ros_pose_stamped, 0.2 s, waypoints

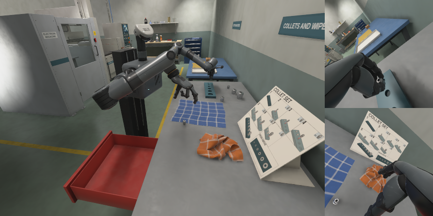R 450 -180 1077, 0 0 -100, 100 0 0, 96, tips 17 -13 122, 29 106 123, 6 107 125, -13 40 67. L 404 650 943, -3 9 -100, 31 -95 -10, 7, tips 17 -35 123, 25 -60 124, 6 -56 124, -14 -43 56. Base. Camera 726 -881 1430, -46 75 -48, 87 50 -5
right_pose: {position: {x: 0.4504, y: -0.1800, z: 1.0771}, orientation: {x: -0.707, y: -0.707, z: 0.000, w: 0.001}}
right_gripper: {position: 0.0960}
right_thumb: {thumb_x: 0.0168, thumb_y: -0.0130, thumb_z: 0.1218}
right_index: {index_x: 0.0291, index_y: 0.1060, index_z: 0.1235}
right_middle: {middle_x: 0.0056, middle_y: 0.1070, middle_z: 0.1246}
right_ring: {ring_x: -0.0131, ring_y: 0.0405, ring_z: 0.0670}
left_pose: {position: {x: 0.4044, y: 0.6500, z: 0.9427}, orientation: {x: -0.986, y: -0.157, z: 0.007, w: 0.048}}
left_gripper: {position: 0.0066}
left_thumb: {thumb_x: 0.0167, thumb_y: -0.0351, thumb_z: 0.1231}
left_index: {index_x: 0.0247, index_y: -0.0599, index_z: 0.1244}
left_middle: {middle_x: 0.0056, middle_y: -0.0564, middle_z: 0.1242}
left_ring: {ring_x: -0.0136, ring_y: -0.0432, ring_z: 0.0563}
base: {forward: 0.0000, left: 0.0000, turn_left: 0.000}

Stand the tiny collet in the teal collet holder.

right_pose: {position: {x: 0.4504, y: -0.1800, z: 1.0770}, orientation: {x: -0.707, y: -0.707, z: 0.000, w: 0.000}}
right_thumb: {thumb_x: 0.0168, thumb_y: -0.0127, thumb_z: 0.1219}
right_ring: {ring_x: -0.0135, ring_y: 0.0403, ring_z: 0.0675}
left_pose: {position: {x: 0.3798, y: 0.6794, z: 0.9215}, orientation: {x: -0.988, y: -0.146, z: 0.005, w: 0.041}}
left_gripper: {position: 0.0000}
left_thumb: {thumb_x: 0.0178, thumb_y: -0.0469, thumb_z: 0.1192}
left_index: {index_x: 0.0237, index_y: -0.0520, index_z: 0.1217}
left_middle: {middle_x: 0.0056, middle_y: -0.0514, middle_z: 0.1217}
left_ring: {ring_x: -0.0135, ring_y: -0.0432, ring_z: 0.0563}
